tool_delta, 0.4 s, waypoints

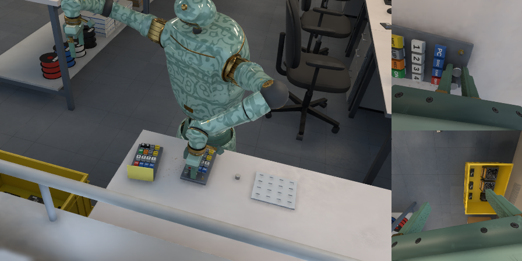R -474 823 1493, 0 100 0, -5 0 -100, 110. L 65 1043 972, 0 100 0, -28 0 -96, 18. Base. Camera 1817, 4 65 76, 100 -7 0

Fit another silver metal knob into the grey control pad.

R500501500500500500500 L500500501501501500510 B500500500
